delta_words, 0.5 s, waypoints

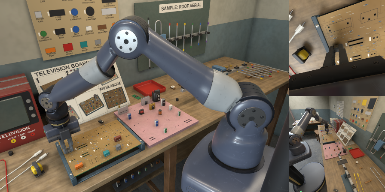R -311 526 579, 0 100 0, 82 0 57, 13. Base. Camera 564, -2 47 88, 100 4 0

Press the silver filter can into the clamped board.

R away 1 tipaway 0 open 15 B500500500
